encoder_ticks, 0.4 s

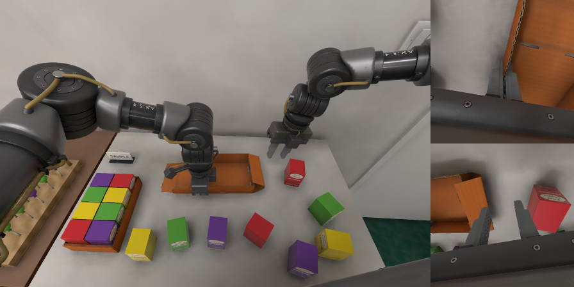R joints 110 44 -119 115 -63 9 -16, 484 -282 103, 2 14 -99, -8 -99 -14, 36. L joints 95 -6 -112 95 -68 3 91, 442 -27 18, 0 0 -100, 99 -17 0, 1. Torso joints 686. Base. Head -10 47. Camera 129 -14 581, 67 -12 -73, -18 -98 0
3303,2551,691,3351,1334,2152,1864,36,3126,1977,778,3127,1278,2080,3082,1,686,0,0,2048,1933,2584

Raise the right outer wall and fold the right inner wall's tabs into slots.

3302,2550,690,3347,1335,2153,1861,36,3108,1974,777,3109,1275,2070,3120,0,686,0,0,2048,1933,2584
